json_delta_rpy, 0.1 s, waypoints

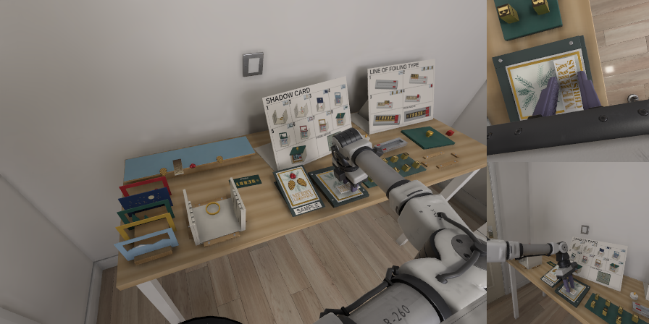R 586 -566 52, -2 -40 -92, -100 5 0, 30. Camera 247 -31 626, 69 -28 -67, -37 -93 0

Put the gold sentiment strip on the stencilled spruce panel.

{"arm": {"position": {"x": 0.9, "y": -0.3, "z": -16.0}, "rotation": {"roll": -0.1, "pitch": 0.0, "yaw": 0.3}, "grip": 0.22}}
